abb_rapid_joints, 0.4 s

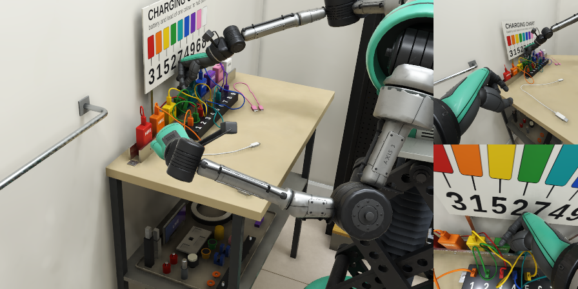R joints 77 33 -92 69 52 -32 81, 679 -105 107, 15 48 -86, 97 -26 3, 0, tips 9 57 116, 21 31 115, 6 46 63, -10 43 56, -22 42 51. L joints 7 29 22 96 90 -82 -36, 456 304 163, 7 -62 -78, -79 45 -42, 8, tips 15 -31 125, 15 -64 125, 6 -44 74, -10 -40 66, -21 -39 60. Torso joints 309. Base. Camera 23 1179 744, 33 -80 -50, -92 -40 4
T_ROB_R: MoveAbsJ [76.7,33.0,-91.5,69.3,52.4,-31.9,80.7], vmax, fine, tool0;
T_ROB_R: g_MoveTo 0.0;
T_ROB_R: Set_thumb [9.5,57.3,116.5];
T_ROB_R: Set_index [20.6,30.6,115.5];
T_ROB_R: Set_middle [6.5,46.5,63.2];
T_ROB_R: Set_ring [-10.3,42.7,56.0];
T_ROB_R: Set_little [-21.7,41.9,50.9];
T_ROB_L: MoveAbsJ [6.7,29.1,22.4,96.0,90.4,-81.8,-36.1], vmax, fine, tool0;
T_ROB_L: g_MoveTo 7.8;
T_ROB_L: Set_thumb [14.7,-30.8,124.8];
T_ROB_L: Set_index [15.2,-63.6,125.3];
T_ROB_L: Set_middle [6.4,-43.6,74.3];
T_ROB_L: Set_ring [-9.7,-39.9,66.2];
T_ROB_L: Set_little [-21.1,-39.1,59.8];
Set_torso [308.9];
Set_base [0.0,0.0,0.0];

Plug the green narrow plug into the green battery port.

T_ROB_R: MoveAbsJ [78.3,35.5,-91.3,73.7,51.9,-34.3,79.6], vmax, fine, tool0;
T_ROB_R: g_MoveTo 8.4;
T_ROB_R: Set_thumb [14.5,27.5,124.3];
T_ROB_R: Set_index [15.4,66.1,125.3];
T_ROB_R: Set_middle [6.5,44.1,73.7];
T_ROB_R: Set_ring [-10.2,41.4,62.0];
T_ROB_R: Set_little [-20.8,39.0,58.7];
T_ROB_L: MoveAbsJ [6.6,29.1,22.5,96.1,90.4,-81.8,-36.1], vmax, fine, tool0;
T_ROB_L: Set_thumb [15.1,-31.5,124.8];
T_ROB_L: Set_index [14.9,-62.9,125.6];
T_ROB_L: Set_middle [6.3,-43.7,74.4];
T_ROB_L: Set_ring [-9.8,-40.1,65.5];
T_ROB_L: Set_little [-20.9,-39.2,59.9];
Set_base [0.0,0.2,0.0];
